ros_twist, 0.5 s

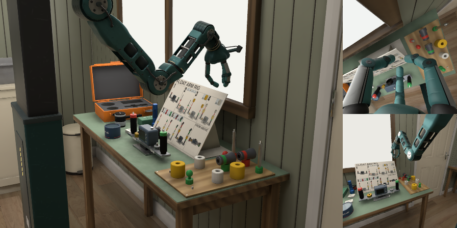R 618 46 309, 25 -1 -97, -82 -54 -21, 26, tips 0 -22 152, 18 10 152, -18 11 153. Base. Camera -346 -1297 635, 46 85 -27, 88 -48 0

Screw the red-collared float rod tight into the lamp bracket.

twist: {linear: {x: 0.038, y: -0.092, z: -0.167}, angular: {x: 0.09, y: 0.34, z: -0.54}}
gripper: {position: 0.026}
thumb: {thumb_x: 0.000, thumb_y: 0.000, thumb_z: 0.000}
index: {index_x: 0.000, index_y: 0.000, index_z: 0.000}
middle: {middle_x: 0.000, middle_y: 0.000, middle_z: 0.000}
cmd_vel: {linear: {x: 0.000, y: 0.000}, angular: {z: 0.000}}
